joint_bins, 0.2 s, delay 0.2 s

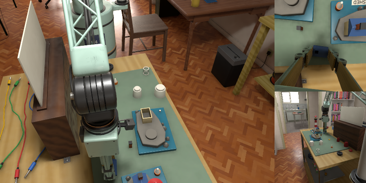R joints 4 56 82 0 42 -83, 939 -59 36, 0 0 -100, 98 -18 0, 55. Torso joints 154. Camera 1282 -59 696, -69 20 -69, 27 96 0

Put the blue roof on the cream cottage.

124 119 138 128 127 131 74 128
